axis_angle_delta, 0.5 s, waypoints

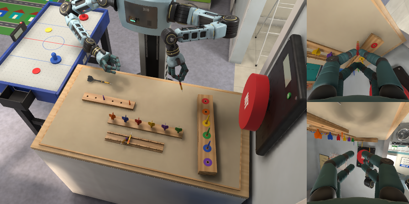R 392 -51 121, 34 92 -22, -94 33 -9, 16, tips 19 -16 131, 19 16 131, -19 16 131, -19 -16 131. L 408 323 207, 18 36 -91, -68 71 15, 0, tips 19 8 131, 19 -9 131, -19 -6 130, -19 4 130. Base. Camera 1232 481 1142, -55 -20 -81, -34 94 0

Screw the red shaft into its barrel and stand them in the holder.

right position: 0.0 0.0 0.0; thumb: 0.0 0.0 0.0; index: 0.0 0.1 0.0; middle: 0.0 0.0 0.0; ring: 0.0 0.0 0.0
left position: -1.6 6.5 -0.6; rotation: -0.16 -0.38 0.91 66.5; gripper: 0.0; thumb: 0.0 -1.4 -0.7; index: 0.0 2.4 -1.4; middle: 0.0 2.0 -1.1; ring: 0.0 -1.9 -1.1
base: 0.0 0.0 0.0
